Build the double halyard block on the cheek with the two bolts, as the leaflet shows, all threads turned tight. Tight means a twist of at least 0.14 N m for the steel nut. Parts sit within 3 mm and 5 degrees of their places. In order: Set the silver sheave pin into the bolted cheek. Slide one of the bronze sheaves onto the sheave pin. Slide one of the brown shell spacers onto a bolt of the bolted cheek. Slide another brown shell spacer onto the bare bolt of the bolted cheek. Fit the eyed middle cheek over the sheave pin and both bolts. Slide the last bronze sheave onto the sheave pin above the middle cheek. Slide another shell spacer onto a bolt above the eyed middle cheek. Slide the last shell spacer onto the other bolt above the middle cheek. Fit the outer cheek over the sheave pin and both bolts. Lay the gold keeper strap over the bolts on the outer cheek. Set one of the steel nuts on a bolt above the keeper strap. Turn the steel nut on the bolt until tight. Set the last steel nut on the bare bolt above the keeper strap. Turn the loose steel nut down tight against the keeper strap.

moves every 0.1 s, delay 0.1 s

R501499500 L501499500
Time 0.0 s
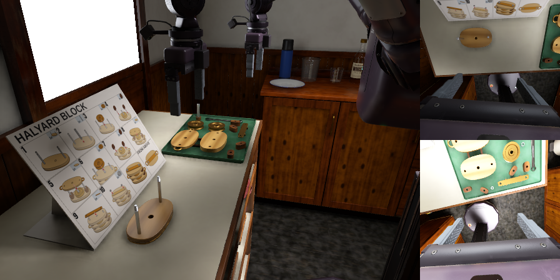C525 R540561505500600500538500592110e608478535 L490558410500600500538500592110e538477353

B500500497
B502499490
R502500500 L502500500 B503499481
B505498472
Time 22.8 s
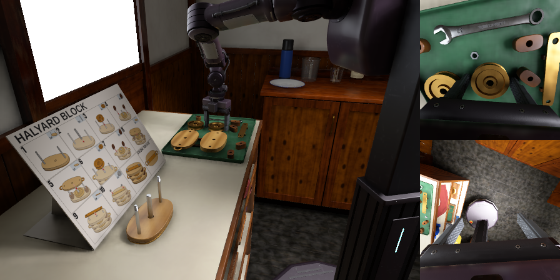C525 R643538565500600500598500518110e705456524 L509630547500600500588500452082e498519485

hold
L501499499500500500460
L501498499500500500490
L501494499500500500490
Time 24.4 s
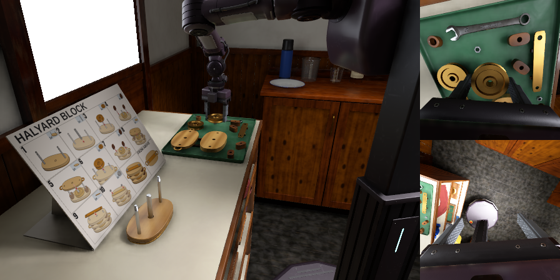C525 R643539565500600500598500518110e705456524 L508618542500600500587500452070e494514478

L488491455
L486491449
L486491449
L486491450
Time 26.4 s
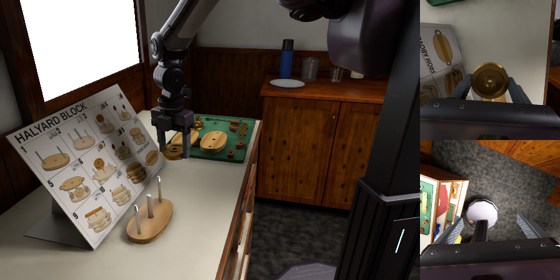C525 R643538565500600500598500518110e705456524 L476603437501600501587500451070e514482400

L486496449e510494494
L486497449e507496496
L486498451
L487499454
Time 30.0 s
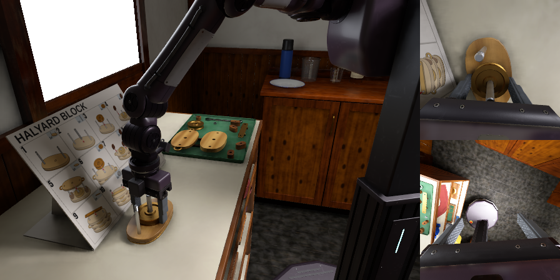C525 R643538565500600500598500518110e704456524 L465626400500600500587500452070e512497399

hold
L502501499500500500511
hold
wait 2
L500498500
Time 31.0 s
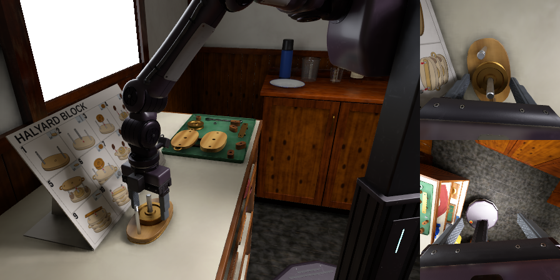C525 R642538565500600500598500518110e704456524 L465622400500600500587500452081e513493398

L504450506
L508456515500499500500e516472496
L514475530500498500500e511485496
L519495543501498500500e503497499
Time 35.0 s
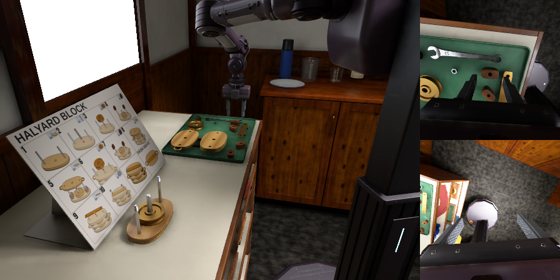C525 R643538565500600500598500518110e705456524 L530621557500600500597500476052e504518496

L501515499
L501510498
L501504499
hold
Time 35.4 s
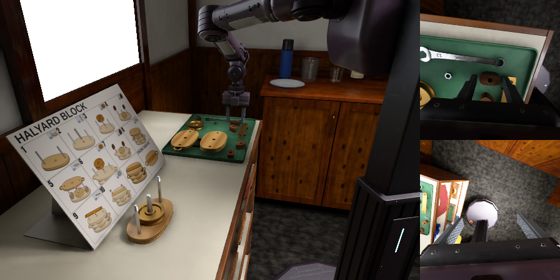C525 R643538565500600500598500518110e705456524 L530627557500600500597500477052e506521497

hold
L500499499500500500460
L500499499500500500460
L501499499500500500460
L501499499500500500460
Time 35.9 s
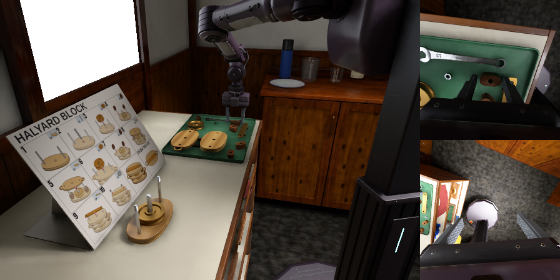C525 R643538565500600500598500518110e705456524 L530627557500600500597500477044e506521497

L501499499501500500490
L501499499501500500490
L500498498500500500490
L500494499
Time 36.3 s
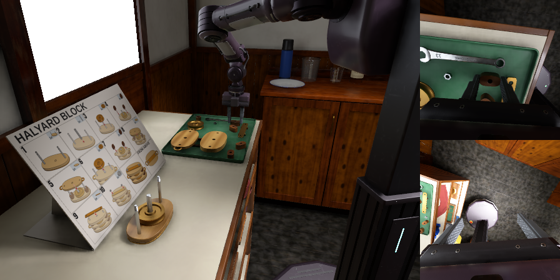C525 R643538565500600500598500518110e705456524 L530627557500600501597500477041e505521496

L501489499
L501483499
L500479499
L500481499
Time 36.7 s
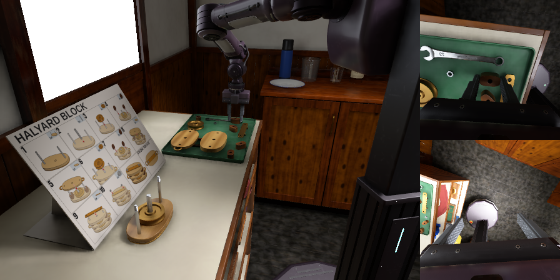C525 R643538565500600500598500518110e705456524 L530621557500600501597500477041e504518495

L501485499
L501491499
hold
hold
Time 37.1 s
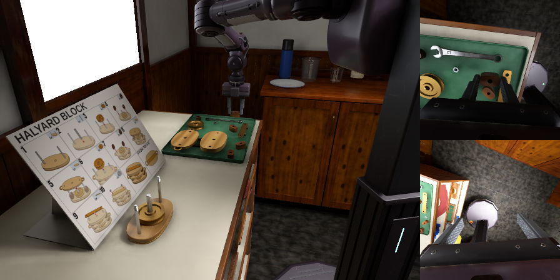C525 R643538565500600500598500518110e705456524 L530616557500600500597500477041e503516494

hold
hold
L496498489
L492496477
L486494463e482492472
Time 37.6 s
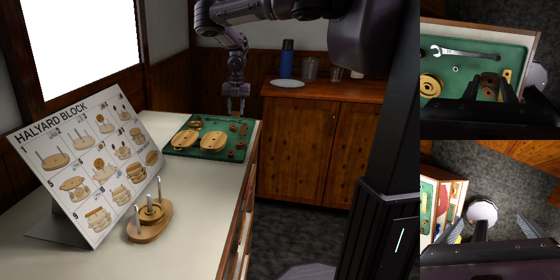C525 R643538565500600500598500518110e705456524 L529616555500600500597500477041e502516493

L482493454500501500500e480490464
L481493450e481490458
L480494449e484490456
L480494449e487488454
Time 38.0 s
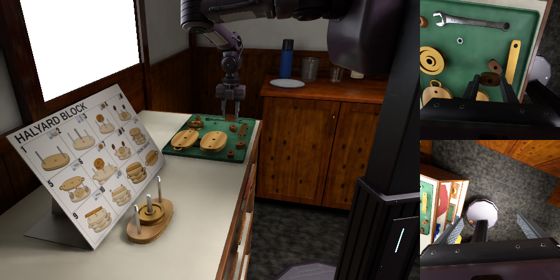C525 R643538565500600500598500518110e705456524 L521613534500600501597500477041e491511471

L481493450
L481492449
L481493449
L481493449
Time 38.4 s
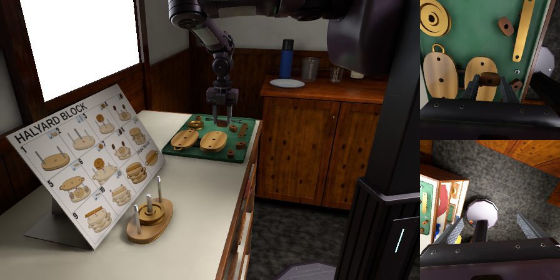C525 R643538565500600500598500518110e705456524 L512611512500600501597500477041e489505447

L481493449
L481493449
L481493450
L481493450
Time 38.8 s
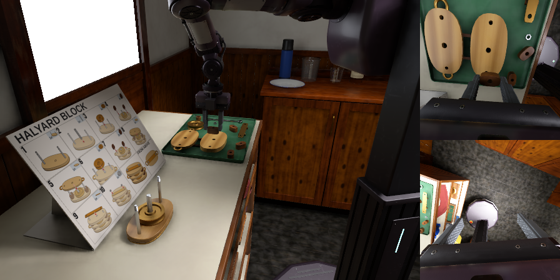C525 R643538565500600500598500518110e705456524 L503608489500600500597500477041e494497425

L481493449500501500500e523483457
L481493449e525484461
L481492449e526483467
L480493449e526483472
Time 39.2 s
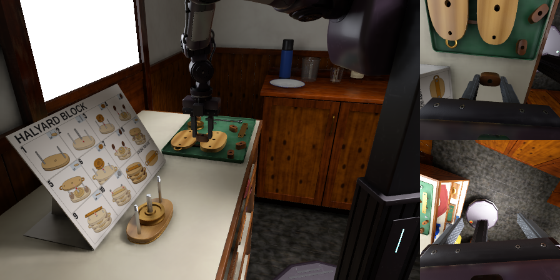C525 R643538565500600500598500518110e705456524 L494605467501600501597499476041e505488407

L480493449500500501500e526484476
L481493449e524483481
L481493450e521484486
L480493449e519488488
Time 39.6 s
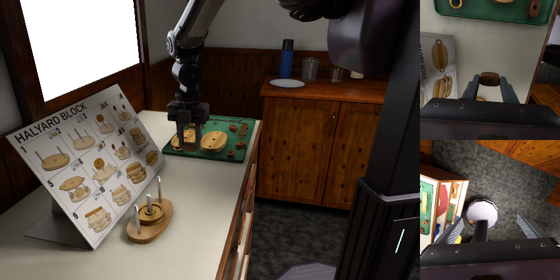C525 R643538565500600500598500518110e704456524 L485602445500600501597500475041e516481398

L481493449
L481495449e507482502
L481496449e497478513
L480496449e497485510
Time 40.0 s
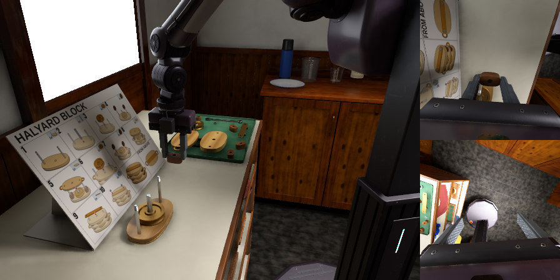C525 R643538565500600500598500518110e704456524 L476600422500600501597500475041e520473398

L480497449
L481497449
L481497449500501500500
L482498452
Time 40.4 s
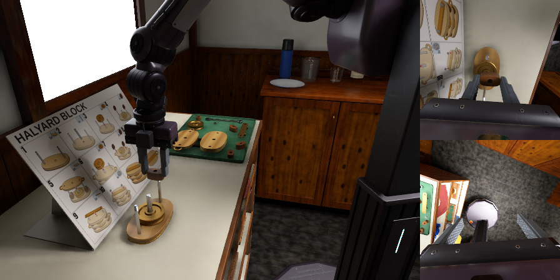C525 R643538565500600500598500518110e704456524 L467599400500600501597500475041e519474399

L484500459
L490504473
L496508487
L500506495
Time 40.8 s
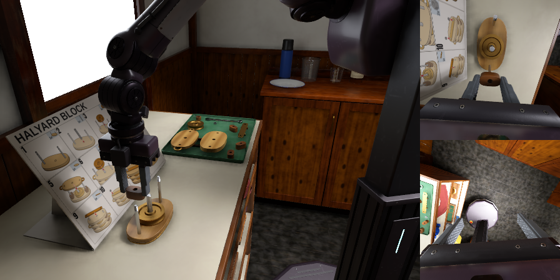C525 R643538565500600500598500518110e704456524 L460600385501600501597500474041e516478399

hold
hold
hold
L502503499500499500500
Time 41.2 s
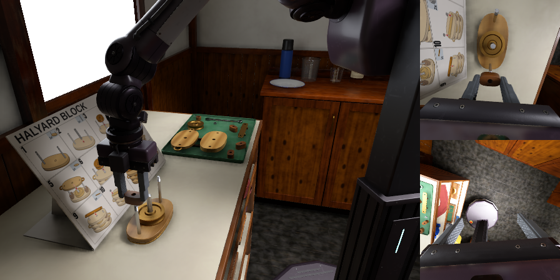C525 R643538565500600500598500518110e704456524 L460601385500600500597500474041e516479399

L502507499500497500500
L501508500
L501508500
L502512499
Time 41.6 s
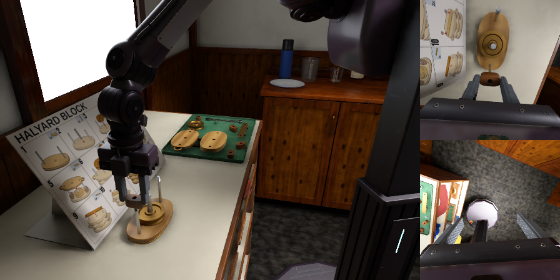C525 R643538565500600500598500518110e704456524 L461604385500600500597500477041e515481399

L501517499
L501522499
L501526499
L501528499
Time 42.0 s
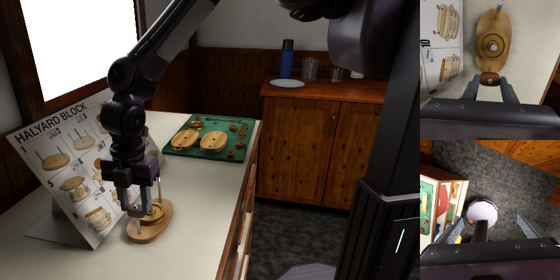C525 R643538565500600500598500518110e704456524 L461613385501600501597500477041e512489399

L501526499
L501519499e498520499
L501512500e502514496
L501505499e501506498
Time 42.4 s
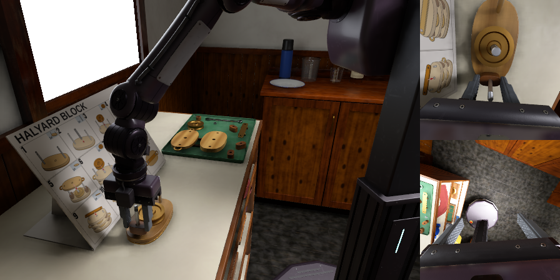C525 R643538565500600500598500518110e704456525 L461623385500600500597500477041e511497399

hold
hold
hold
L501500500500500500510
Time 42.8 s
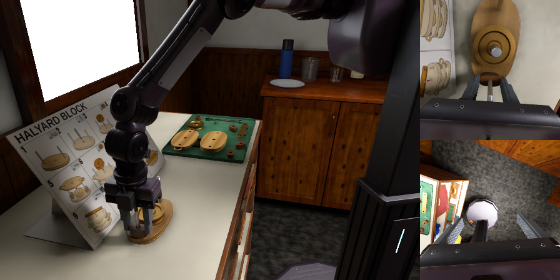C525 R643538565500600500598500518110e704456525 L461624385500600500597500477041e511498399

hold
hold
hold
L501498499
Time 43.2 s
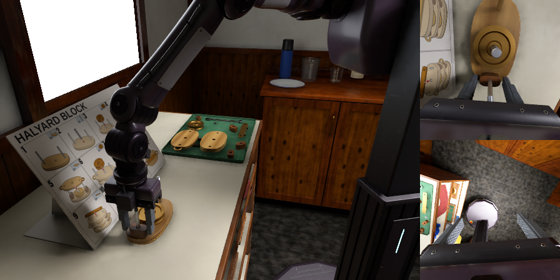C525 R643538565500600500598500518110e704456525 L461624385500600500597500477051e511498399

L502489499
L502477499
L502462499
L503453501
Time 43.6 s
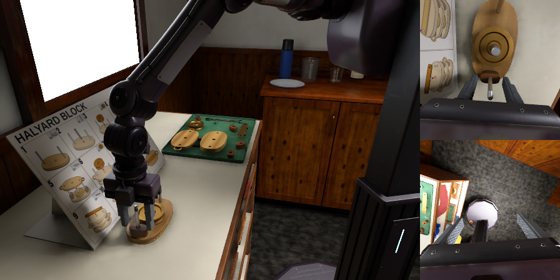C525 R643538565500600500598500518110e704456525 L461617385500600500597500477051e513489398

L508456510500498500500
L514465521501495500500
L521481533501493500500
L526496542500491500500e511486498
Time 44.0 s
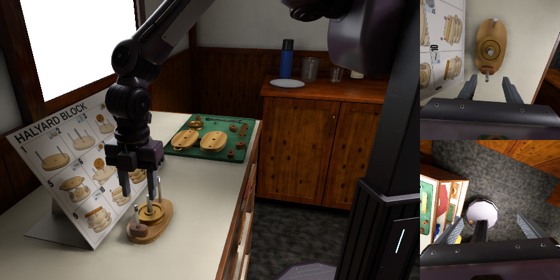C525 R643538565500600500598500518110e704456525 L465600391500600500598500482051e521476396

L528503546500490500500e501485507
L529504546501490500500e493482515
L529504545501490500500e491485516
L530503545500490500500e491489515
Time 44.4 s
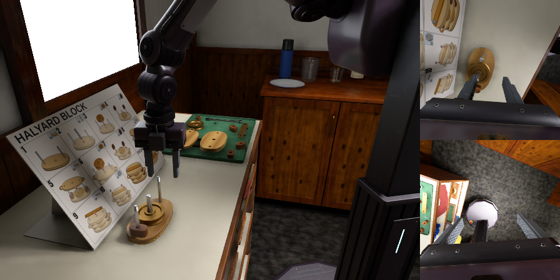C525 R643538565500600500598500518110e704456525 L477601412500600500600500497051e519469401

L530503546501490499500e492496510
L529504545501490499500
L528506544500490500500
L529506545500490500500
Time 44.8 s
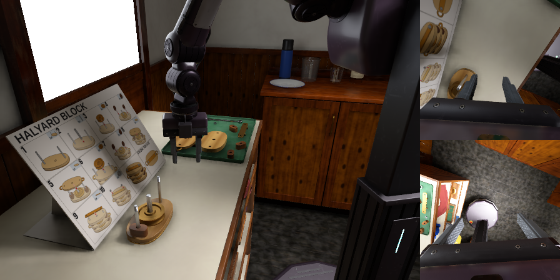C525 R643538565500600500598500518110e704456524 L489603432500600500599500512051e516469404

L529506545500490500500
L528507545500490500500
L529507545501490500500
L529506545501490500500e477527516
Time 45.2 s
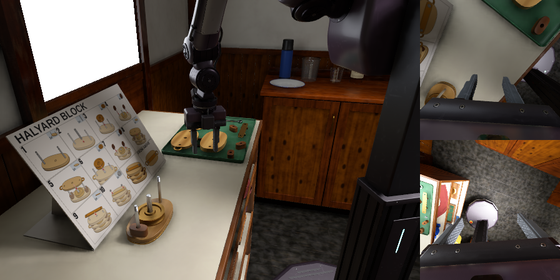C525 R643538565500600500598500518110e704456524 L501606452500600500596500528051e507477409

L529506545500490500500
L529506544500490500500
L529506545500490500500
L528507545500490500500
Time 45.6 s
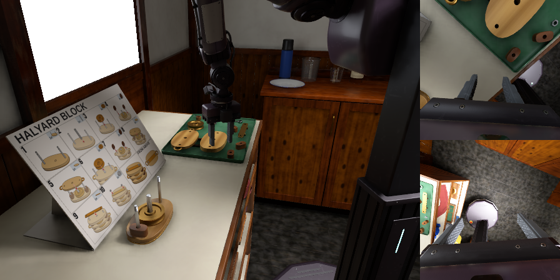C525 R643538565500600500598500518110e704456524 L514609472500600500591500542051e496491422

L528507545500490500500
L529506544500490500500
L527506541500491500500
L523507535501492500500
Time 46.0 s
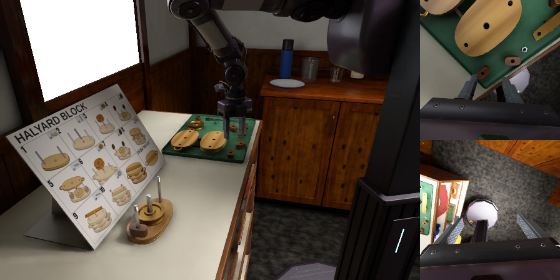C525 R643538565500600500598500518110e704456524 L526613493500600500584500555051e489505444

L515509522501494500500
L507510509
L503506501
hold
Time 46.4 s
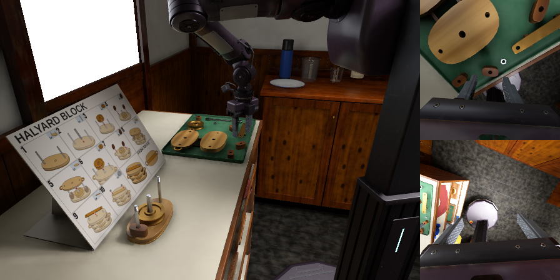C525 R643538565500600500598500518110e705456524 L531617501500600500580500561051e489510452

L501499499500500500500
hold
hold
L500506500
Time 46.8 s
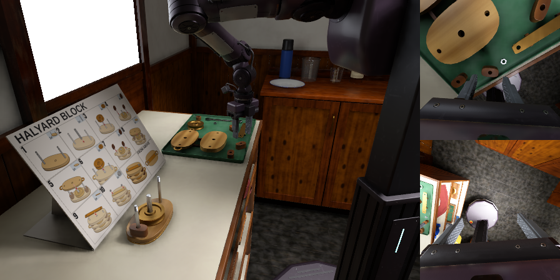C525 R643538565500600500598500518110e705456524 L531617501500600500580500561051e489510453

L500513500
L501517500
L501517499
L500514499
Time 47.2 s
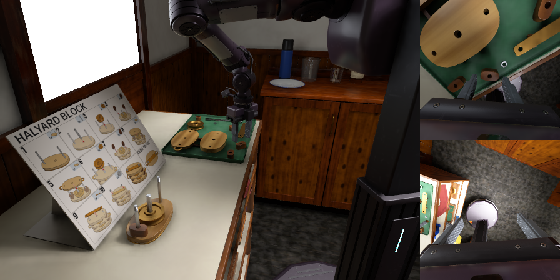C525 R643538565500600500598500518110e705456524 L531622502500600500580500561051e489512455

L501510499
hold
L501500499
L501499499500500500460
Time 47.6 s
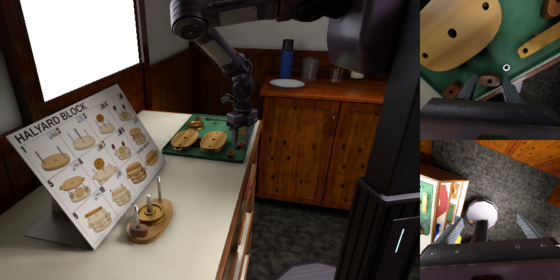C525 R643538565500600500598500518110e705456524 L531627502500600500580500561051e489514456

L501499499500500500460
L501499500500500500460
hold
hold
L500500499500500500460
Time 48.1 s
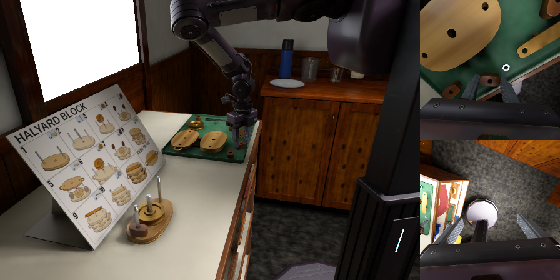C525 R643538565500600500598500518110e705456524 L531627502500600500580500561041e489514456

L501499499
L501495499
L501490499
L500483499
L501479499
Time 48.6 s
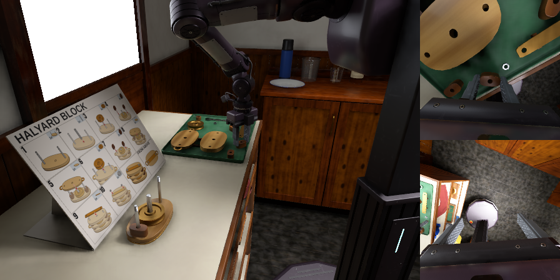C525 R643538565500600500598500518110e705456524 L531624502500600500580500561041e489512454

L501481499
L501485499
L501491499
hold
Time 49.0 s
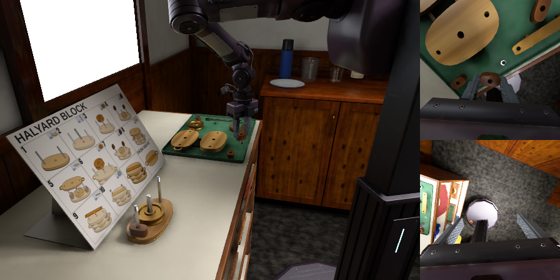C525 R643538565500600500598500518110e705456524 L531616502500600500580500561041e489510452

hold
L495498491500503500500
L489496482500506500500
L481493470501508500500
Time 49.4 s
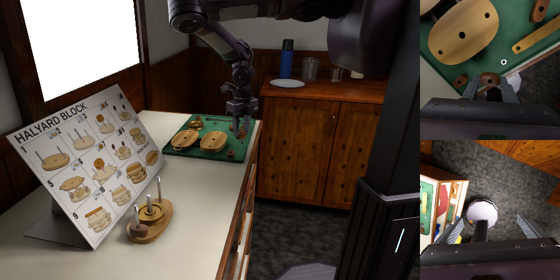C525 R643539565500600500598500518110e705456524 L529616499500600500581500558041e489507448

L474491462501511500500
L472491458500512500500e510472452
L472491457500512500500
L471491459500512501500
